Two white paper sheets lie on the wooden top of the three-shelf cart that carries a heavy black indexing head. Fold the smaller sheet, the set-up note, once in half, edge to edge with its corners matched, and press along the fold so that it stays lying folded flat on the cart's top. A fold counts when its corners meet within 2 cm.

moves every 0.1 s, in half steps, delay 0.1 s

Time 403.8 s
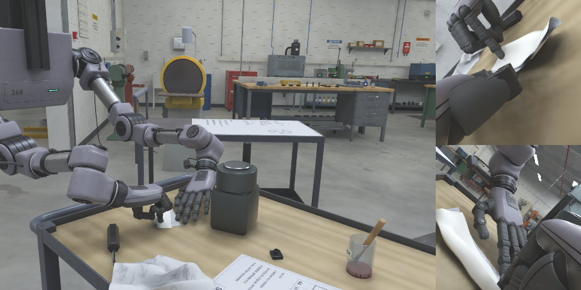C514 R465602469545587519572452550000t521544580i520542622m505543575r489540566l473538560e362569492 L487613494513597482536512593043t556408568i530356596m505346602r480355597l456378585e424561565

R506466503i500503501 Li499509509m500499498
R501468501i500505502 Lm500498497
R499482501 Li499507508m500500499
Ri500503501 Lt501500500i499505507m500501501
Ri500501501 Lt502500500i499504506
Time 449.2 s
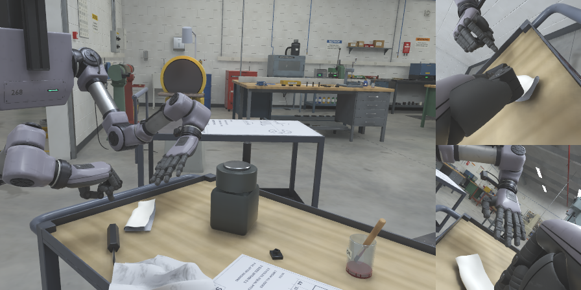C514 R434586463540586532567448553000t521544580i520545623m505543575r489540566l473538560e341579482 L472590506514597482554508584043t554409569i530356596m505346602r480355597l456378585e416571570

Lt499500500
L500500497
R501498499 L502496493499500501500
R502498496499502499500 L499490482497502506500
R502498496 L496480460500502506500t501500500
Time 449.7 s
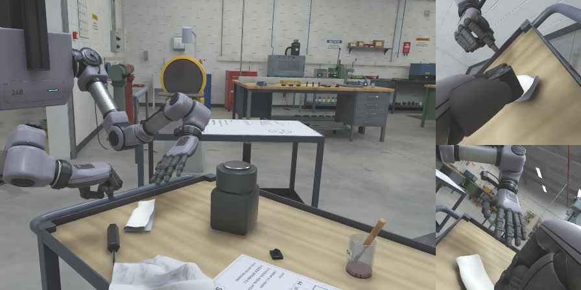C514 R434586463540586533567448553000t521544580i520545623m505543575r489540566l473538560e341579482 L473590506514597481554508584043t554409569i530356596m505346602r480355597l456378585e416571570

L490474446503502506500t502500500
L490476446503502506500
L493482457501502504500t499500500
L494486470501502501500
L496490479501502501500
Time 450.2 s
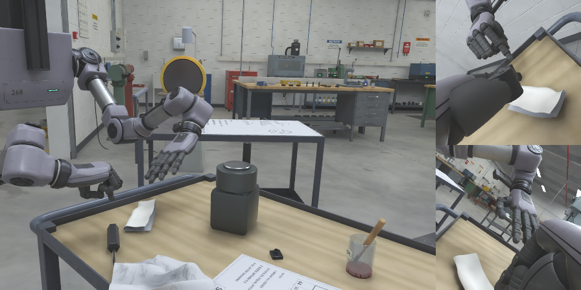C514 R435586462541586531568448552000t521544580i520545623m505543575r489540566l473538560e341579482 L471584494508598482555510583043t556409569i530356596m505346602r480355597l456378585e418563560

L498494489
Lt501500500
Lt503500500
Lt502500500
R501502499 Lt499500500
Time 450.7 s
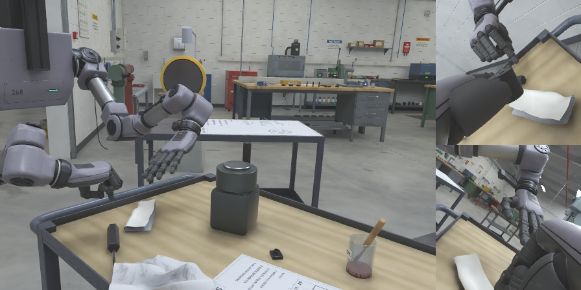C514 R435586463541586532568448552000t521544580i520545623m505543575r489540566l473538560e341579482 L470583491507598483556510582043t555409569i530356596m505346602r480355597l456378585e418560558

R510510493497508500500
R520518489494514500500
R527526485492520500500 L500500503
R533530483490524498500 L501500504t501500500
R532532484490524498500 Lt502500500
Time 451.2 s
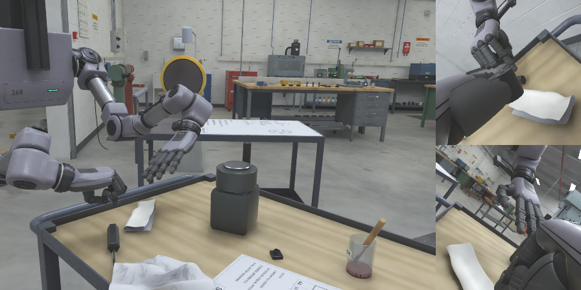C514 R439589460544587524572450548000t521544580i520545623m505543575r489540566l473538560e342580485 L470583491507598483556510582043t554409569i530356596m505346602r480355597l456378585e418560558

R526532487492520500500 L500502503
R521532494494512500500 Lt499500500
R516532496497506500500 L500500503
R513524499 L500500503
R508518500 L500500503
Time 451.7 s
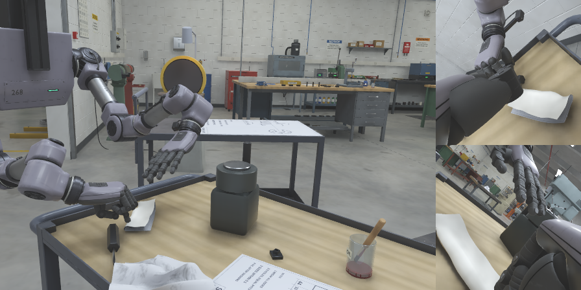C514 R446598457547587513578452539000t521544580i520545623m505543575r489540566l473538560e345581490 L470583492507598483556510582043t555409569i530355596m505346602r480355597l456378585e418561559

R508516500 L500500503t501500500
R508516500 L500500503t502500500
R506514500 L500500503
R503514500 L500500503t499500500
R501514501 L498502504
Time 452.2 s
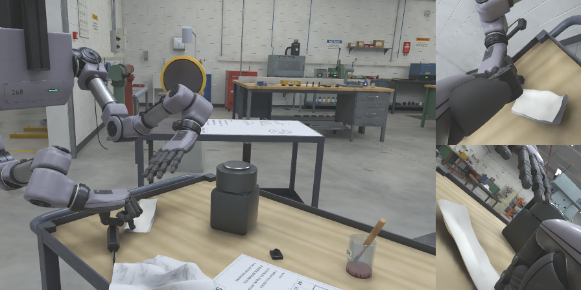C514 R448602457547587512578452539000t521544580i520545624m505543575r489540566l473538560e347580490 L470583492507598483556510582043t556409569i530355596m505346602r480355597l456378585e418561559

R497516503 L498502504
R497514508 L498500504
R495514515 Lt501500500
R495512521 L498502504t502500500
R494510522
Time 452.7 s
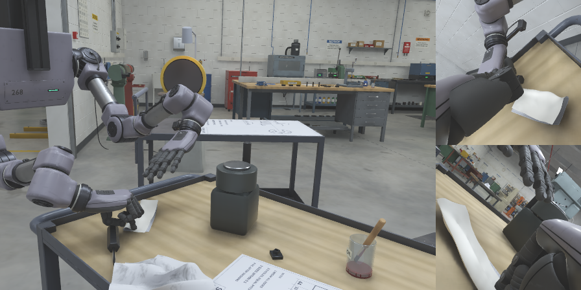C514 R449603457547588512579453540000t520545580i520545624m505543575r489540566l473538560e347580492 L470583493507598482556510582043t554409569i530355596m505346602r480355597l456378585e418562560

R494504517 L498500504t499500500
R496494507t501500501 L498500504
R499484501
R500470500
R496454501 L501498501t501500500
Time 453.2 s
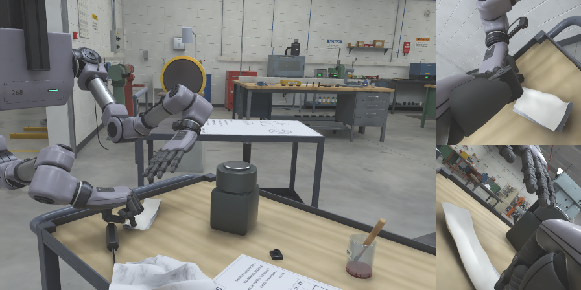C514 R448601461547588512579452539000t521544580i520545624m505543575r489540566l473538560e347581494 L470583494507598483556510582043t554409569i530355596m505346602r480355597l456378585e418562560

R487442501501498499500 Lt503500500
R473446498504490499500 L500500503t502500500
R461458490506484500500 L499502501t499501500
R457470486506482500500
R459480489507482499500
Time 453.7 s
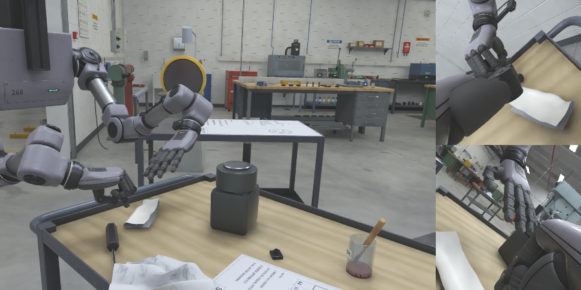C514 R443588460547587517576451543000t521544580i520545624m505543575r489540566l473538560e345580489 L470583494507598483556510582043t556409569i530355596m505346602r480355597l456378585e418563560

R469488493507486499500 L500500503
R479492495506490500500t500501500 Lt501499500
R489496497 Lt502499500
hold
Lt499500500
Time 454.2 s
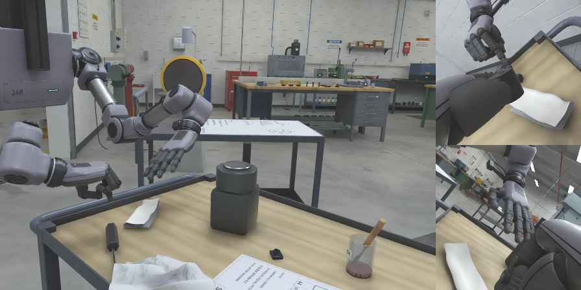C514 R435585458544586526570449549000t521544580i520545624m505543575r489540566l473538560e340579481 L470583495507598483556510582043t556409569i530355596m505346602r480355597l456378585e418563560

hold
hold
R500496500 L500496500
R500472500 L500474500t501500500
R500444500 L504448502t502500500
R496424501 L519436512
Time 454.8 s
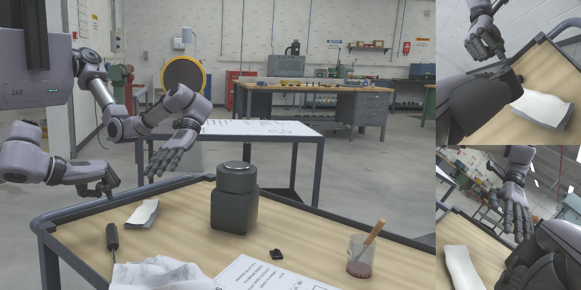C514 R435582458544586526570449549000t521544580i520545624m505543575r489540566l473538560e340579481 L470581495507598483556510582043t555409569i530355596m505346602r480355597l456378585e418562560

R486416505 L536440529t499500499
R468420516 L548448543
R453432523 L556460549
R450446522 L554468546
R455454520 L547474538t501500501
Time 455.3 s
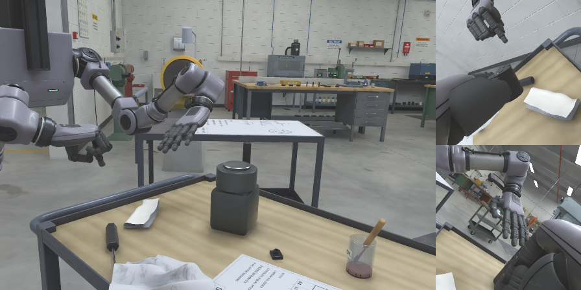C514 R428561461545586526571449549000t521544580i520545624m505543575r489540566l473538560e339577476 L480566503508598483556510582043t555409568i530355596m505346602r480355597l456378585e430554564

R466464516 L536480529t502500501
R473472512 L528484524
R484486507 L515492513t499500500
hold
L500500500
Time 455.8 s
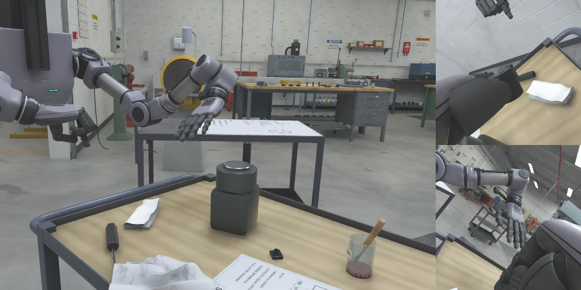C514 R420552465544586526571449549000t521544580i520545624m505543575r489540566l473538560e333577472 L489561511507598482556511582043t556409569i530355596m505346602r480355597l456378585e437548569

hold
Ri500502501 Lt501500500
Rt500501508i501511504m500500504 L500500500t502500500
Rt498492529i503529506m500501520r500499513l500498505
Rt495468542i504547503m500529544r500508537l500501526 Lt499500500
